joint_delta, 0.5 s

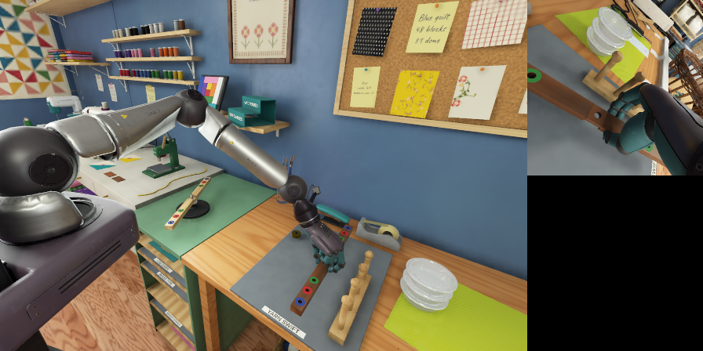R joints 14 83 -56 85 54 23 36, 356 -490 834, 1 0 -100, -34 -94 0, 22, tips 15 27 124, 24 64 126, 6 64 125, -10 42 56, -22 42 51. Torso joints 772. Base. Camera -187 -437 1328, 89 22 -40, 25 -97 2

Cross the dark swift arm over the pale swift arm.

R496297681663480289277485t504534486i497481493m499483493r500499501l500500500
